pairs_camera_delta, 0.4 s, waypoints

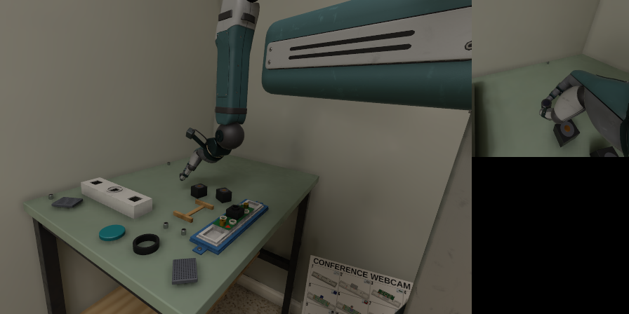R -167 58 768, -64 75 17, -8 -28 96, 8, tips 15 31 124, 15 62 125, 7 45 63. Base. Camera 1133, 8 -96 -26

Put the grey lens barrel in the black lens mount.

position x=+107 y=+30 z=-99 rotation rx=-0.3 ry=+1.5 rz=+0.3 grip=-8 thumb thumb_x=+1 thumb_y=+12 thumb_z=-4 index index_x=+2 index_y=-13 index_z=-4 middle middle_x=+0 middle_y=+0 middle_z=+0 | base forward=+0 left=+0 turn_left=+0.0
